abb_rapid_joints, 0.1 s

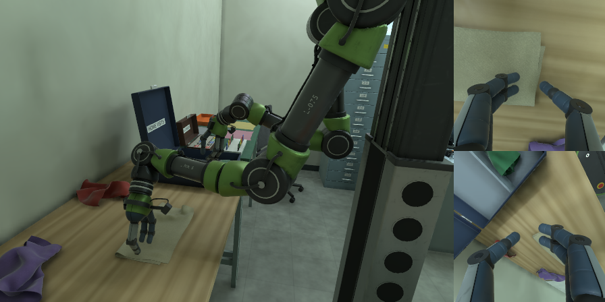R joints -1 -18 131 -23 -64 -135, 458 -241 1002, 32 8 -94, -76 62 -21, 30, tips 0 -24 146, 12 23 146, -12 23 147. L joints -16 15 77 -39 -102 -78, 538 158 864, 0 0 -100, -1 100 0, 32, tips 0 25 146, 12 -24 147, -12 -24 146. Torso joints 727. Base. Camera 209 767 1356, 16 -94 -31, -98 -18 5
T_ROB_R: MoveAbsJ [-1.4,-17.9,130.8,-23.4,-63.9,-134.6], vmax, fine, tool0;
T_ROB_R: g_MoveTo 29.8;
T_ROB_R: Set_thumb [0.0,-24.0,145.5];
T_ROB_R: Set_index [11.5,23.1,146.5];
T_ROB_R: Set_middle [-11.5,22.7,146.7];
T_ROB_L: MoveAbsJ [-16.3,14.8,76.9,-39.0,-102.0,-77.8], vmax, fine, tool0;
T_ROB_L: g_MoveTo 32.0;
T_ROB_L: Set_thumb [0.0,25.2,145.5];
T_ROB_L: Set_index [11.5,-23.7,146.9];
T_ROB_L: Set_middle [-11.5,-24.2,146.5];
Set_torso [726.8];
Set_base [0.0,0.0,0.0];

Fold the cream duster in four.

T_ROB_R: MoveAbsJ [-1.5,-18.0,130.8,-23.4,-63.8,-134.5], vmax, fine, tool0;
T_ROB_R: g_MoveTo 30.0;
T_ROB_R: Set_thumb [0.0,-24.5,145.5];
T_ROB_R: Set_index [11.5,23.3,146.4];
T_ROB_R: Set_middle [-11.5,23.4,146.6];
T_ROB_L: MoveAbsJ [-16.3,14.9,76.3,-38.9,-101.7,-77.4], vmax, fine, tool0;
T_ROB_L: g_MoveTo 31.1;
T_ROB_L: Set_thumb [0.0,24.2,145.5];
T_ROB_L: Set_index [11.5,-23.6,146.9];
T_ROB_L: Set_middle [-11.5,-24.6,146.4];
Set_base [0.0,0.1,0.0];
